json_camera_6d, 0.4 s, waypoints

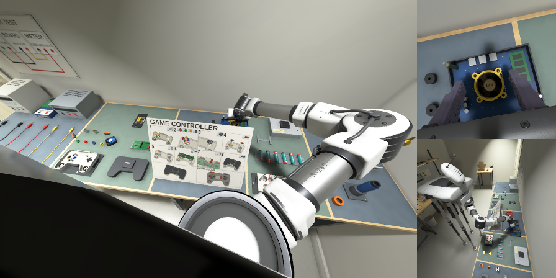R 155 -114 794, 5 9 99, 100 8 -5, 63. Base. Head 21 54. Camera 659, 0 -59 -80
{"arm": {"position": [0.155, -0.114, 0.794], "rotation": [0.082, -0.993, 0.086, 0.996, 0.078, -0.052], "gripper": 0.063}, "base": [0.000, 0.000, 0.000], "head": [0.358, 0.934]}

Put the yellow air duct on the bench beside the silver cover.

{"arm": {"position": [0.155, -0.096, 0.819], "rotation": [0.082, -0.993, 0.086, 0.996, 0.078, -0.051], "gripper": 0.063}, "base": [0.000, 0.000, 0.000], "head": [0.358, 0.934]}
